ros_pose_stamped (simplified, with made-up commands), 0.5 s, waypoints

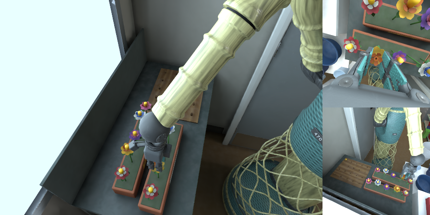R 769 -71 234, 1 0 -100, -49 -87 -1, 27. Base. Camera 808 222 912, -13 -62 -78, -97 22 -2
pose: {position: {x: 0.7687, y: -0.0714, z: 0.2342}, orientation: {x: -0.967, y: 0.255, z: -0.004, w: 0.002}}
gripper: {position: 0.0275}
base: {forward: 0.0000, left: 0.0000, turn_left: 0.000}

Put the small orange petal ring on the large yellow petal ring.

pose: {position: {x: 0.7690, y: -0.0709, z: 0.2277}, orientation: {x: -0.967, y: 0.255, z: -0.005, w: 0.002}}
gripper: {position: 0.0246}
base: {forward: -0.0001, left: 0.0000, turn_left: 0.000}
